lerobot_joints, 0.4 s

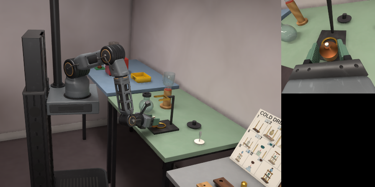R joints 52 59 107 -85 -74 -166, 468 -227 848, 84 48 -26, 50 -87 1, 51. Torso joints 518. Base. Camera 76 -1723 1578, 19 92 -35, 98 -19 5
{"j1.pos": 51.7, "j2.pos": 58.8, "j3.pos": 106.9, "j4.pos": -85.5, "j5.pos": -73.5, "j6.pos": -165.9, "grip.pos": 54, "t1.pos": 518.4, "forward.pos": 0.0, "left.pos": 0.0, "turn_left.pos": 0.0}

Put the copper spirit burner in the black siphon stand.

{"j1.pos": 50.2, "j2.pos": 58.8, "j3.pos": 106.7, "j4.pos": -84.0, "j5.pos": -73.0, "j6.pos": -165.7, "grip.pos": 40, "t1.pos": 518.4, "forward.pos": 0.0, "left.pos": 0.0, "turn_left.pos": 0.0}
